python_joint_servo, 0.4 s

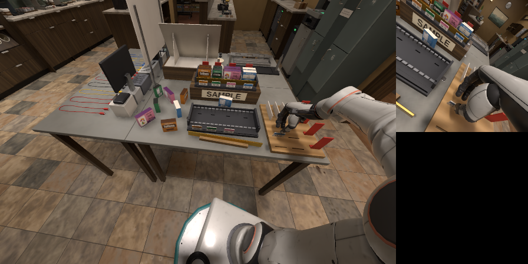R joints 11 -2 116 18 42 -57, 591 -20 75, -1 1 -100, 96 28 0, 17, tips 21 47 176, 34 86 178, 9 85 178, -14 57 94, -30 55 85. Torso joints 316. Base. Camera 11 188 582, 58 26 -77, 41 -91 0
arm.servo_j([0.194, -0.036, 2.022, 0.310, 0.736, -0.998])
arm.gripper.move(0.017)
arm.move_thumb(0.021, 0.047, 0.176)
arm.move_index(0.034, 0.086, 0.178)
arm.move_middle(0.009, 0.085, 0.178)
arm.move_ring(-0.014, 0.057, 0.094)
arm.move_little(-0.030, 0.055, 0.085)
torso.move(0.316)
base.move(0.000, 0.000, 0.000)

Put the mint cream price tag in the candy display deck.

arm.servo_j([0.221, -0.012, 2.014, 0.338, 0.733, -1.046])
arm.move_middle(0.009, 0.086, 0.178)
arm.move_ring(-0.014, 0.057, 0.093)
